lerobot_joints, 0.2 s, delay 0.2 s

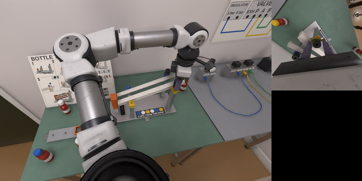R joints -19 109 83 111 70 90 22, 588 -282 225, 0 0 -100, -91 41 0, 36. Torso joints 687. Base. Camera 246 -16 626, 65 -14 -75, -21 -98 0
{"j1.pos": -19.4, "j2.pos": 108.5, "j3.pos": 82.7, "j4.pos": 111.0, "j5.pos": 70.0, "j6.pos": 89.7, "j7.pos": 21.7, "grip.pos": 33, "t1.pos": 687.1, "forward.pos": 0.0, "left.pos": 0.0, "turn_left.pos": 0.0}

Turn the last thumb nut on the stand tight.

{"j1.pos": -19.8, "j2.pos": 110.3, "j3.pos": 83.6, "j4.pos": 110.9, "j5.pos": 68.7, "j6.pos": 88.1, "j7.pos": -31.6, "grip.pos": 33, "t1.pos": 686.4, "forward.pos": -0.1, "left.pos": 0.1, "turn_left.pos": 0.0}
